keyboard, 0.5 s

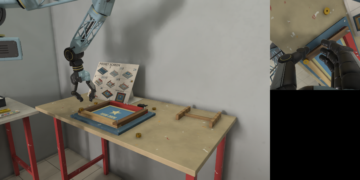R -311 334 1157, 12 98 17, 96 -15 22, 35, tips 0 -30 176, 30 27 178, 0 28 178, -30 27 178. Camera 433, -1 25 97, 100 2 0

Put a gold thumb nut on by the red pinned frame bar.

> d2 w15 k2 q36 l9 x1
